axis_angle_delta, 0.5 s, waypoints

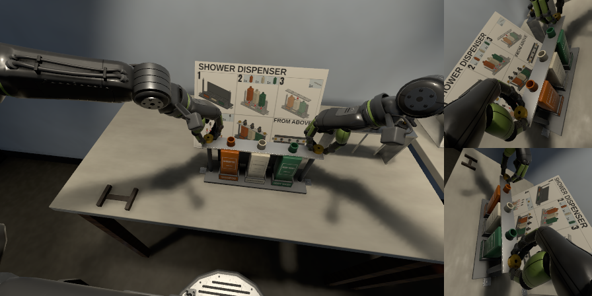R 459 -205 176, 0 -1 -100, 50 86 -1, 19, tips 13 28 124, 24 62 126, 6 61 124, -10 43 56, -22 42 51. L 461 91 175, 0 1 -100, -74 67 0, 18, tips 16 -30 123, 24 -63 125, 6 -63 125, -10 -43 56, -22 -42 51. Base. Head 7 50. Camera 101 8 570, 64 8 -77, 12 -99 0

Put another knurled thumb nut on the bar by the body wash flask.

right position: -0.5 0.2 -0.3; rotation: 0.00 0.00 -1.00 37.4; gripper: 0.4; thumb: 0.7 1.6 -0.4; index: -0.1 -0.8 -0.2; middle: 0.0 -0.7 -0.2; ring: -0.1 -0.1 0.0; little: 0.1 -0.1 0.0
left position: -0.1 0.1 -0.2; rotation: 0.00 0.01 -1.00 37.7; gripper: 0.3; thumb: 0.0 -2.0 -0.7; index: -0.2 1.2 -0.3; middle: -0.1 1.1 -0.5; ring: 0.0 0.1 0.1; little: 0.0 0.0 0.0
